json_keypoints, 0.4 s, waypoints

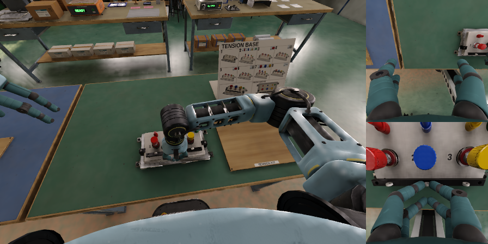R 323 -3 75, 0 5 -100, 0 -100 -5, 6, tips 18 -11 131, 19 11 130, -19 7 129, -19 -6 129. L 378 362 310, 0 0 -100, 0 -100 0, 112, tips 19 66 131, 19 -66 131, -19 -66 131, -19 66 131. Base. Camera 125 -8 569, 57 -8 -81, -13 -99 0
{"right": {"points": [323.2, -8.1, 195.3, 323.3, 10.5, 76.1, 323.3, -15.6, 74.9], "thumb": [18.3, -11.2, 130.7], "index": [18.6, 11.1, 130.2], "middle": [-18.6, 6.8, 129.4], "ring": [-18.6, -6.1, 129.3]}, "left": {"points": [378.5, 362.1, 430.4, 378.3, 296.2, 310.4, 378.2, 427.9, 310.4], "thumb": [18.6, 66.1, 131.0], "index": [18.6, -66.1, 131.0], "middle": [-18.6, -66.1, 131.0], "ring": [-18.6, 66.1, 131.0]}, "base": [0.0, 0.0, 0.000]}

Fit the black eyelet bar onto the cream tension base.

{"right": {"points": [322.7, -8.0, 181.8, 323.0, 7.5, 62.4, 323.0, -12.5, 61.5], "thumb": [18.3, -6.8, 128.6], "index": [18.6, 4.7, 127.9], "middle": [-18.6, 3.4, 127.8], "ring": [-18.6, -2.8, 127.8]}, "left": {"points": [378.5, 361.9, 430.4, 378.2, 296.2, 310.4, 378.2, 427.9, 310.5]}, "base": [0.0, 0.1, 0.000]}
